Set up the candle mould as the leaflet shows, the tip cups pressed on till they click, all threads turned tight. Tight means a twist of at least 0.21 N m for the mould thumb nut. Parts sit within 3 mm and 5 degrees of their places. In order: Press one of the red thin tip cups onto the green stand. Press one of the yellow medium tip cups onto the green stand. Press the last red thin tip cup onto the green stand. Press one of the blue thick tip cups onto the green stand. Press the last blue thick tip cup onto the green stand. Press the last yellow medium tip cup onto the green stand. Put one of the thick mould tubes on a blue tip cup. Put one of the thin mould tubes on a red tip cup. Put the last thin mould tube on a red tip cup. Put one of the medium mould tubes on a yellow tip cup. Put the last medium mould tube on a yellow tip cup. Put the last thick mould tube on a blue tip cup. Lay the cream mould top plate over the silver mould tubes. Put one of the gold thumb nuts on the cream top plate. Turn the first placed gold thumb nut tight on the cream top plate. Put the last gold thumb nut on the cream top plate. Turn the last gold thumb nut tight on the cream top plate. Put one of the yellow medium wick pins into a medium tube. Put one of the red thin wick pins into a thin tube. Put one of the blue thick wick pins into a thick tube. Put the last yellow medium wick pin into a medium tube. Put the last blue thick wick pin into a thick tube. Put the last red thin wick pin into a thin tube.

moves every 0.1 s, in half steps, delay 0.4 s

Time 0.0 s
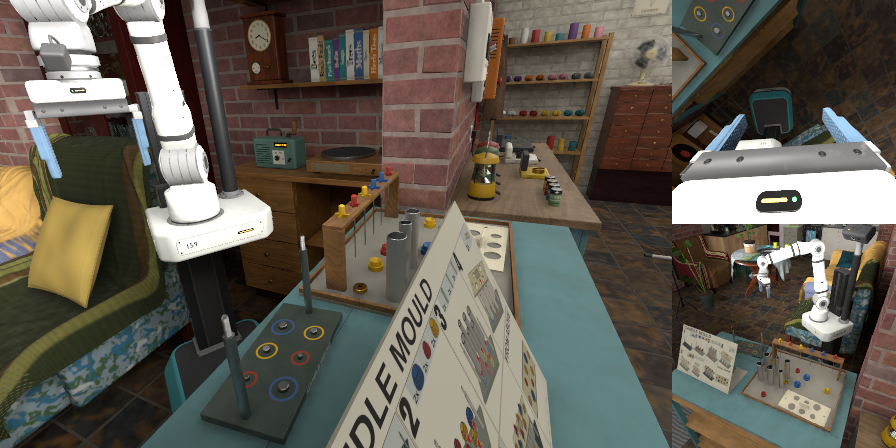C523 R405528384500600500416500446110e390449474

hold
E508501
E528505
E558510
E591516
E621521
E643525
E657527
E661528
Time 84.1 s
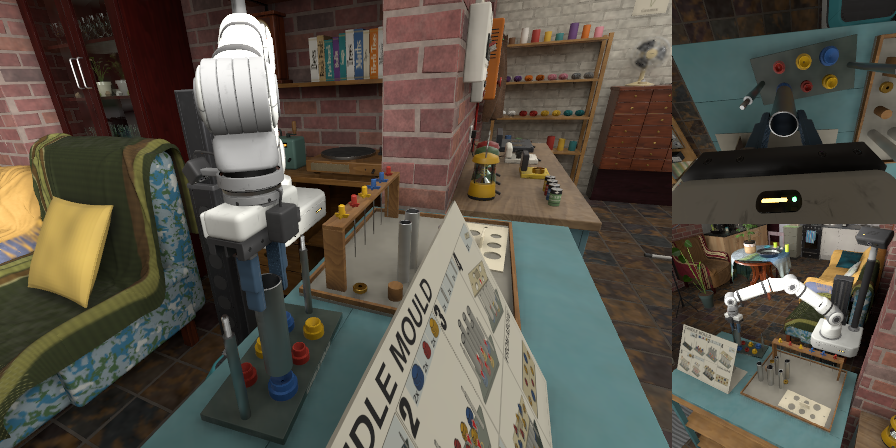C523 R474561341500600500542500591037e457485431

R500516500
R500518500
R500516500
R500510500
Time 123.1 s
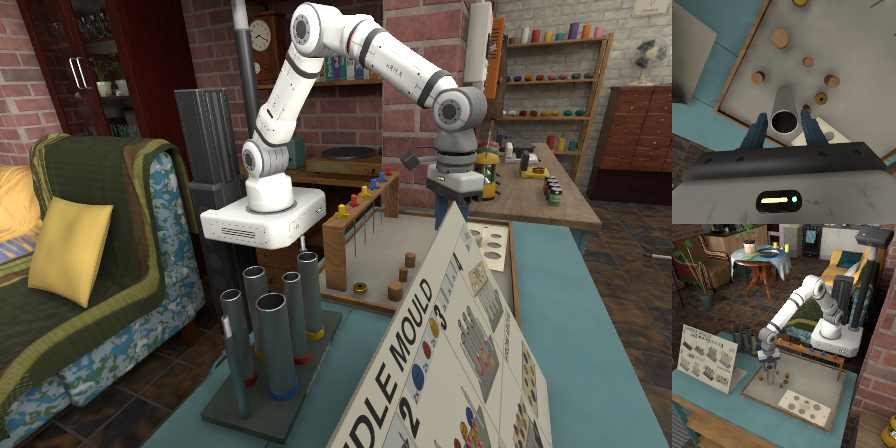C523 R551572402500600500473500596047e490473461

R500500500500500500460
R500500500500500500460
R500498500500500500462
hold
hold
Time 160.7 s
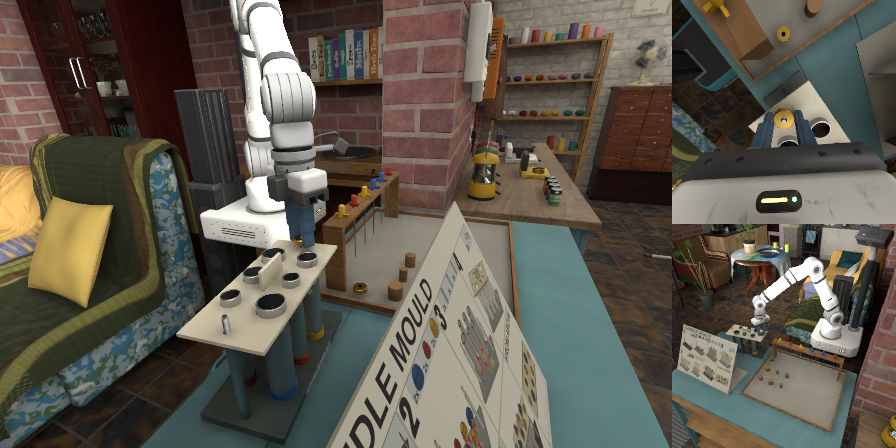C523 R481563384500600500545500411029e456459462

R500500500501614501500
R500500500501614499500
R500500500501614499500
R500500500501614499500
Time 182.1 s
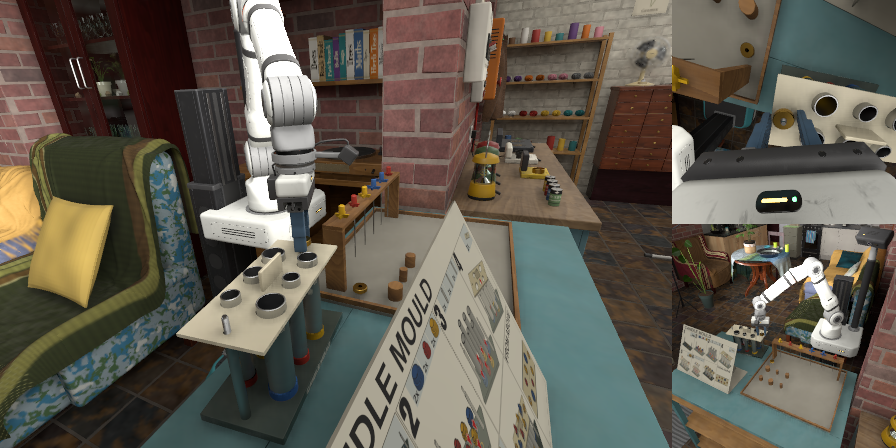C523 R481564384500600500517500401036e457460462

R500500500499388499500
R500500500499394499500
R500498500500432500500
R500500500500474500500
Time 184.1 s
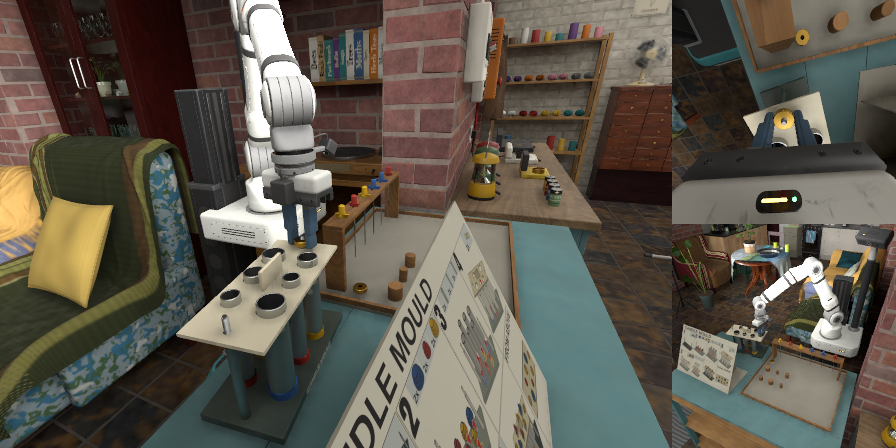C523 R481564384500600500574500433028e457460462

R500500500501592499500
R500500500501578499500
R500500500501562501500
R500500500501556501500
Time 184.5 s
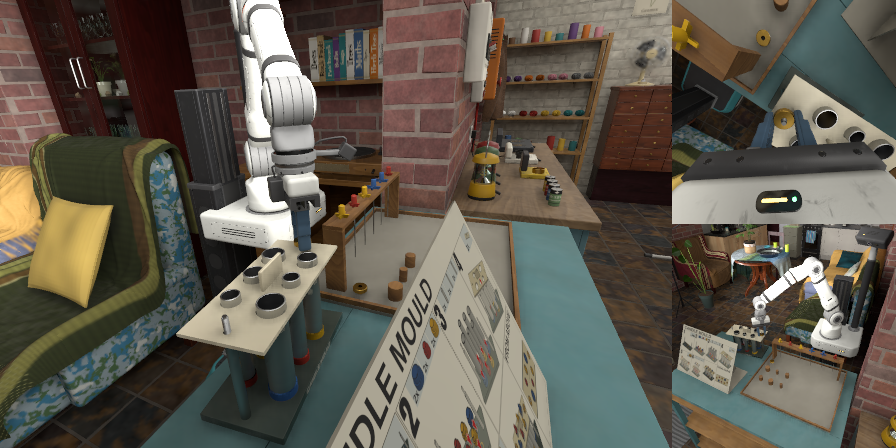C523 R481564384500600500515500401028e457460462

R500500500501554499500
R500500500501552499500
R500500500501552499500
R500500500500552500500
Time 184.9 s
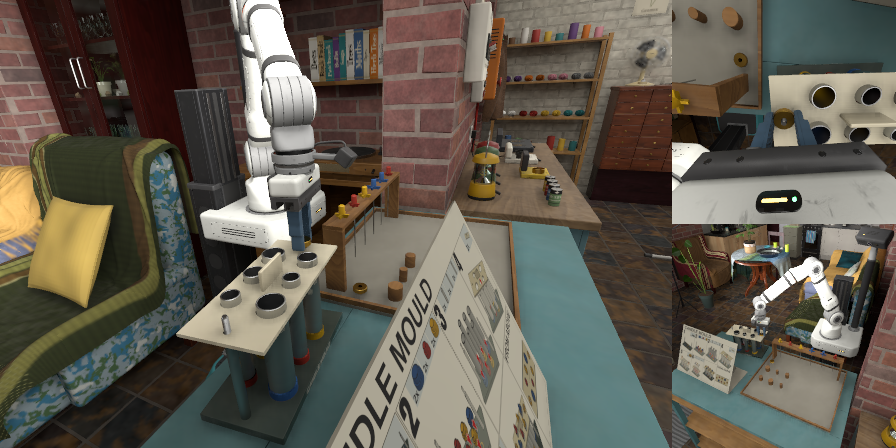C523 R481564384500600500466500406028e457460462

R500500500500552500500
R500500500501552499500
R500500500501554499500
R500500500501554499500
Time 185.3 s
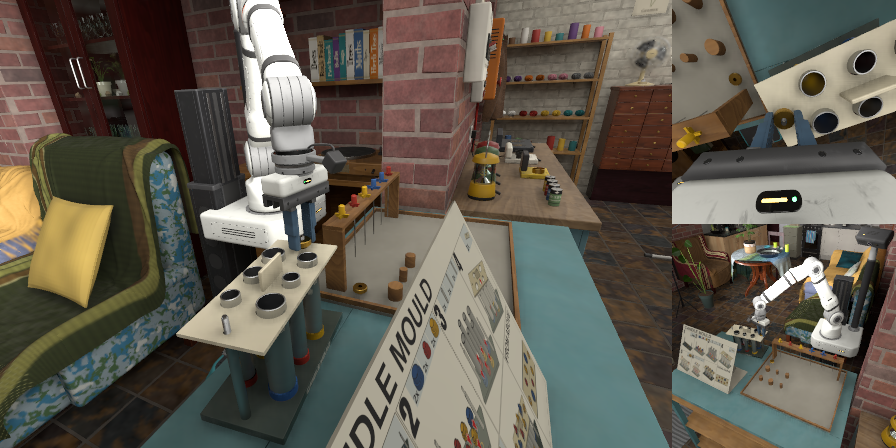C523 R481564384500600500433500426028e457459462

R500500500501554499500
R499500499501552499500
R499500499501550499500
R499500499500540500500
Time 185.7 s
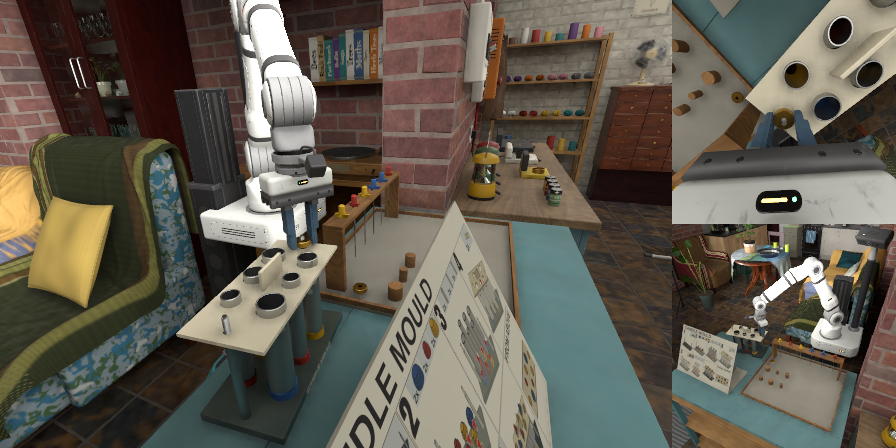C523 R481564384500600500410500456028e457459462

R500500500500490500500
hold
hold
hold
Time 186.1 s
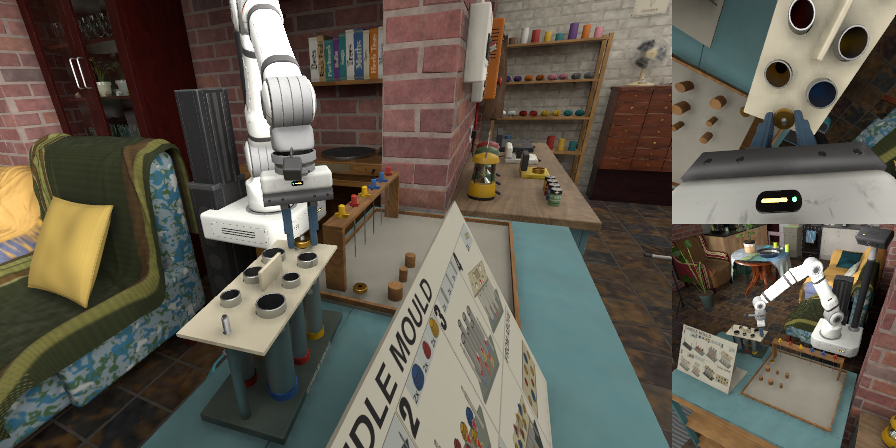C523 R481564384500600500401500488028e457460462

hold
R500500500500508500500
R500500500500518500500
R500500500500524500500
R500500500500524500500
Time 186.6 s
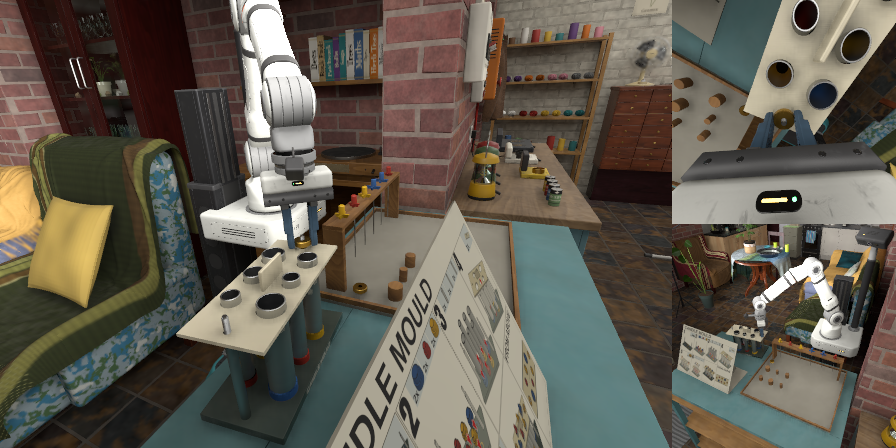C523 R481564384501600500402501478028e457460462

R500500500500518500500
hold
hold
R500500500500504500510
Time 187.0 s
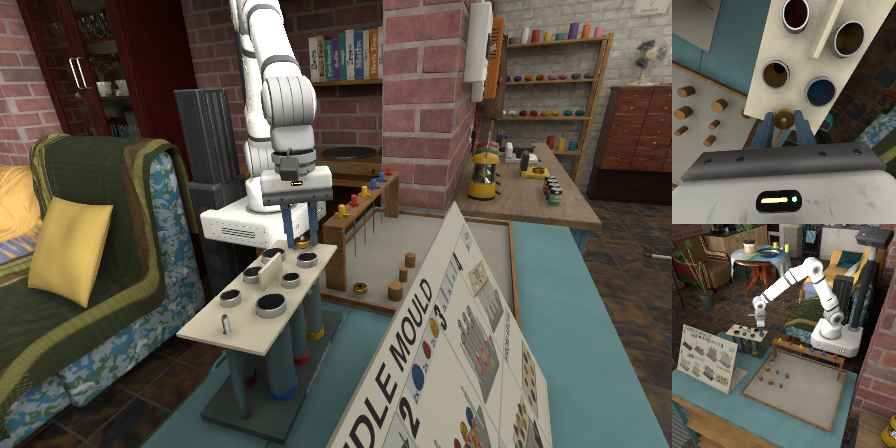C523 R481564384500600500400500490028e457460462

hold
hold
hold
R500496500
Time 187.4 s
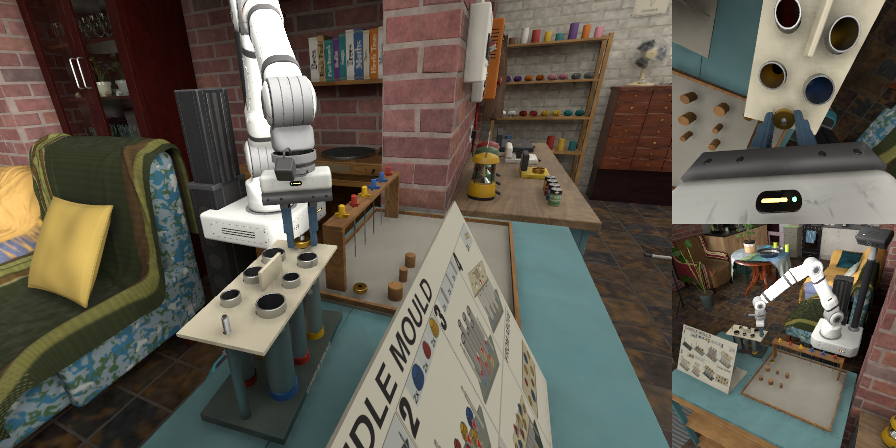C523 R481564384500600500400500493028e457460462

R500476500500500500500
R503454503500496500500
R512446508503484500500
R523454513504474501500
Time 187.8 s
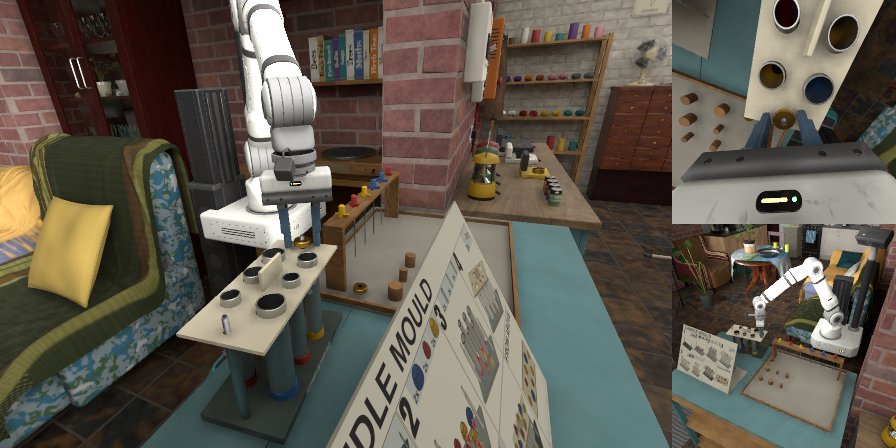C523 R481564384500600500400500495038e457460462

R530474514504468501500
R529492516504464501500
R529504516504464501500
R530512514504464501500
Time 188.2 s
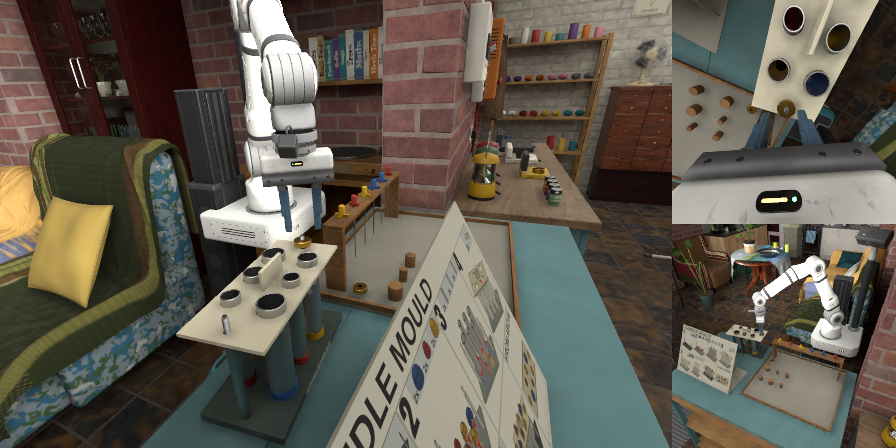C523 R483555385500600501401500485038e456458465

R530516514504466501500
R530514514504464501500
R529514516503464503500
R530514514503464503500
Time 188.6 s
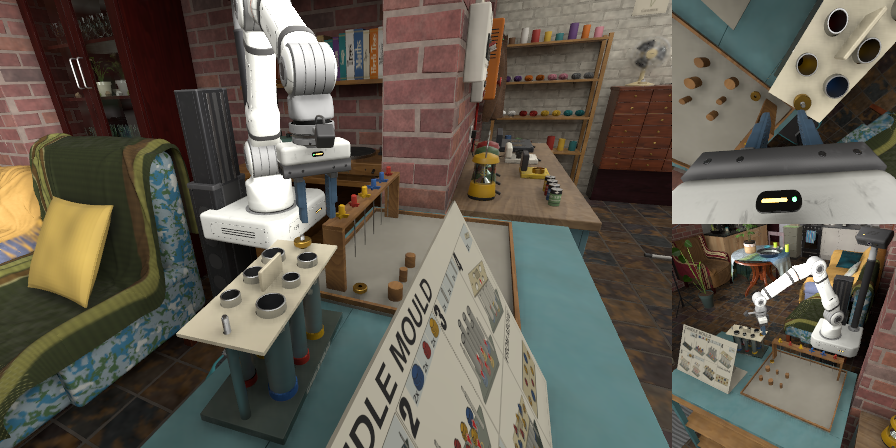C523 R490555388498600504408500460038e459458465

R530516514503466503500
R529516513503466503500
R528516514503466503500
R529514516503464503500
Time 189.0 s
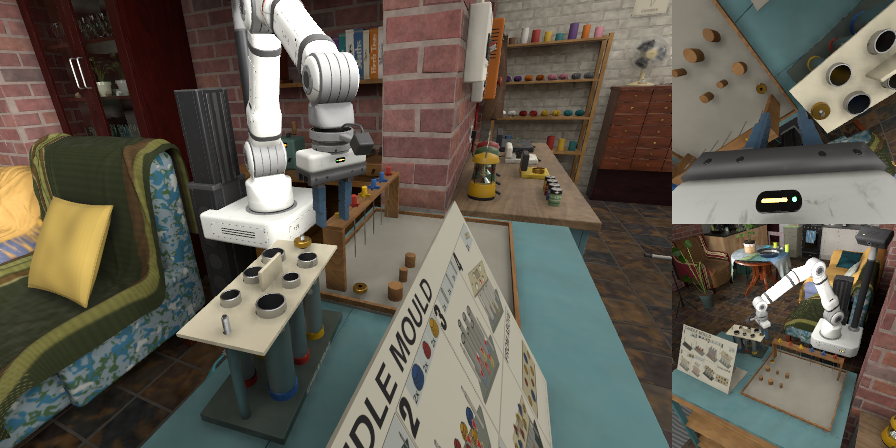C523 R496558392495600506422500437038e463459465

R530514514503464503500
R529516513502466504500
R528520514502466504500
R528522514502464504500
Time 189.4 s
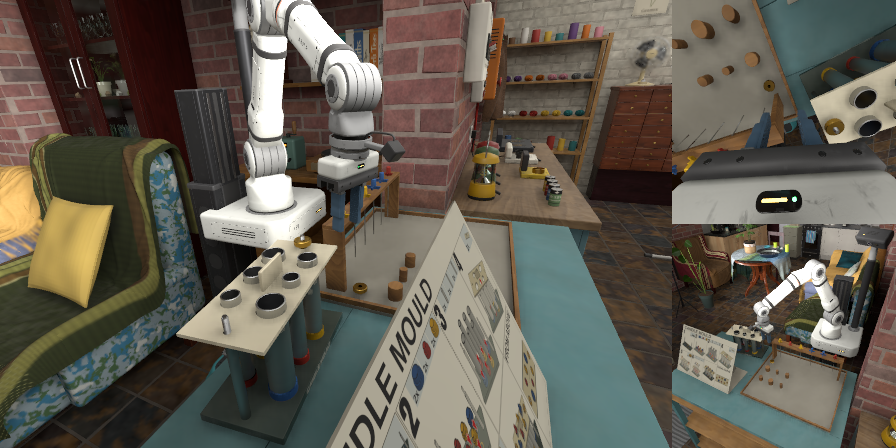C523 R502561395492599506440500420038e466461464

R525528514502464504500
R523536513502466504500
R519550512502466504500
R513562512500468503500
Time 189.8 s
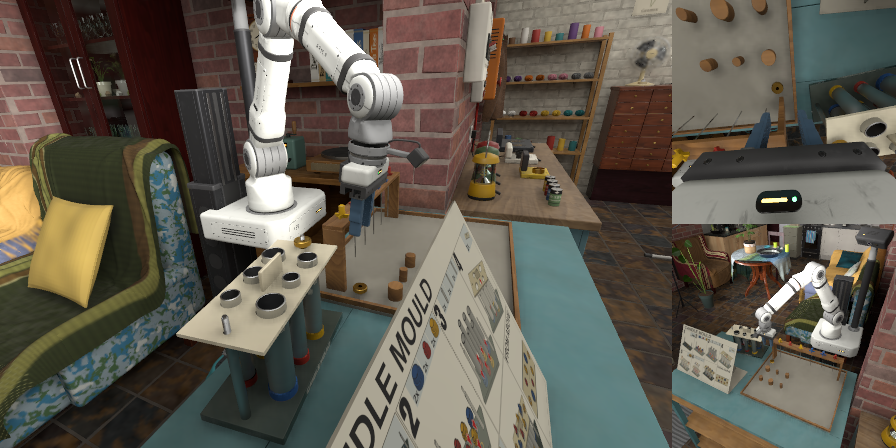C523 R508565397487599505463500407038e471462463

R503566511500476503500
R495556506500488500500
R493534502500496500500
hold
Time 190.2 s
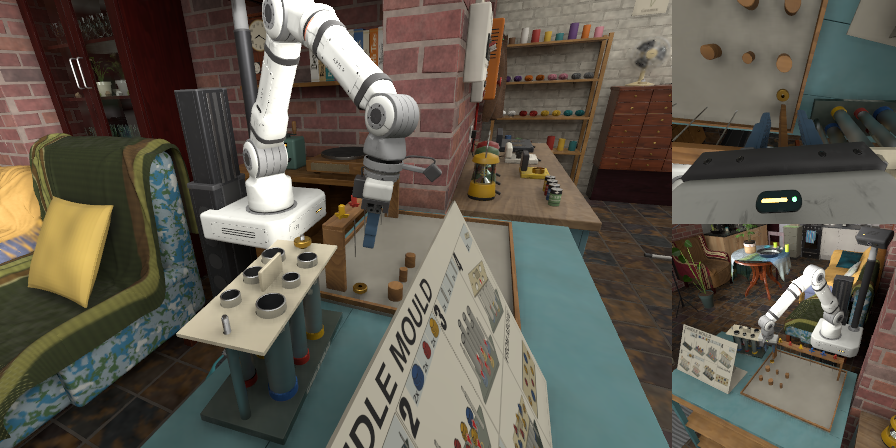C523 R512575400483599502487500401038e476465461

hold
hold
R494524500
R489550501
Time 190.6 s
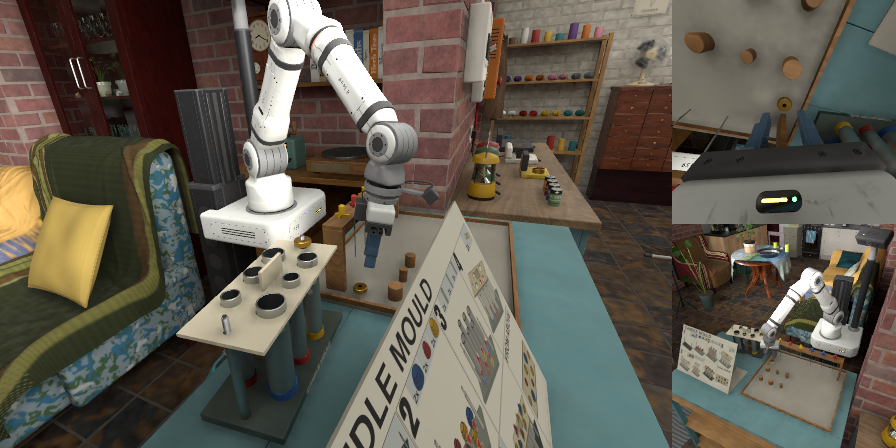C523 R511583401482598501492500400038e478467459

R483570501
R480570501
R482558502
R489538501
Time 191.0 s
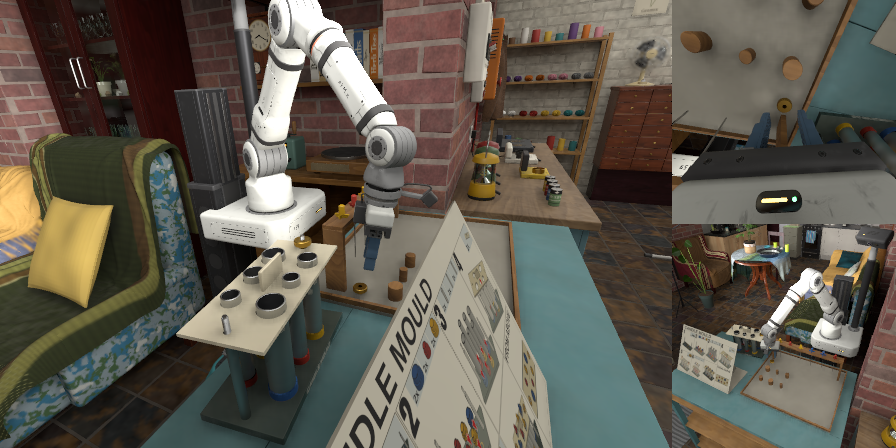C523 R510588401482598501492500400038e479469457

R494518500
hold
hold
R500498500500500500462
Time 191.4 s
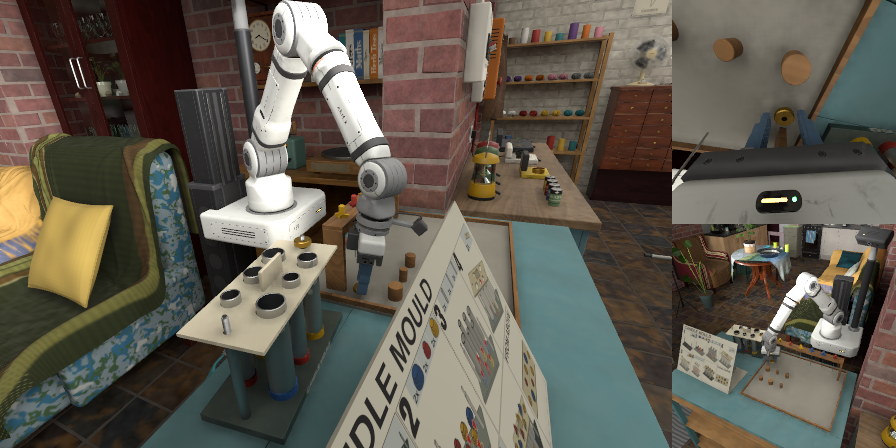C523 R507600401482598501492500400038e481473452

hold
hold
hold
R500500500
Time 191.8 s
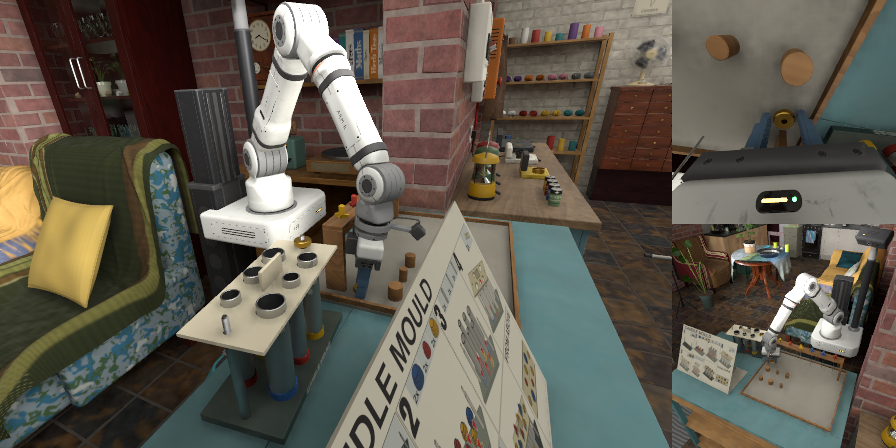C523 R507601401483598501492500400036e481474452

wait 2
R507474498
R514446497
R516416488500494500500
R514400475500490500500
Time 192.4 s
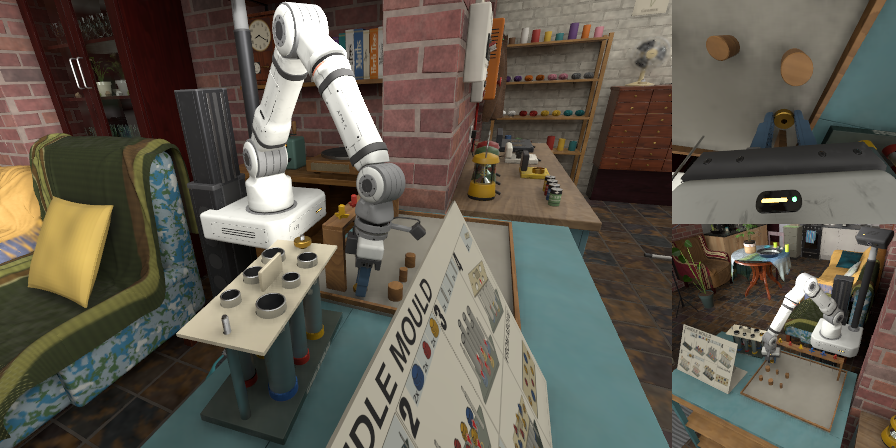C523 R507601401482598501492500400028e481474452

R505394459500482500500
R493402442500476500500
R480414427500470500500
R472424418500466500500
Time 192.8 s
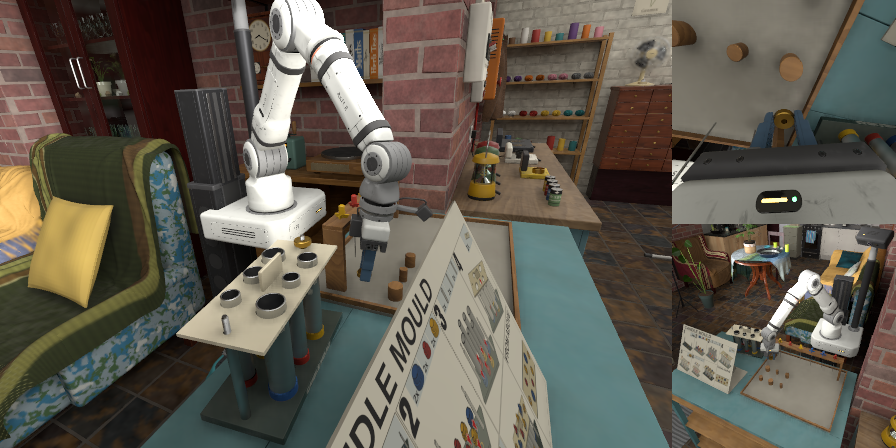C523 R510585398483598501496500400028e478468457

R465434414500462500500
R461440413500460500500
R455442413499460501500
R452444416499462501500
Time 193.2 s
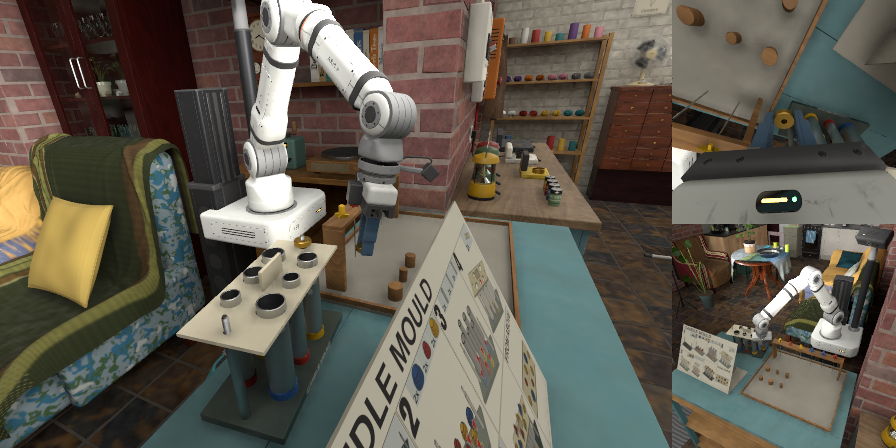C523 R506567384483599497517500401028e473467457

R448442420500462500500
R444442422499460499500
R439442425497460500500
R434442427499460501500
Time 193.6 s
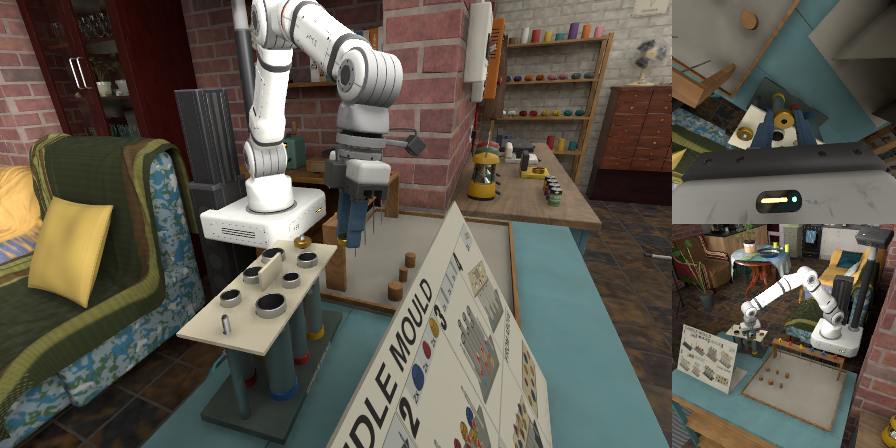C523 R498554366484598493544500410028e469469451

R430442431500462500500
R428448431500462500500
R425458434499460501500
R428480437499462501500
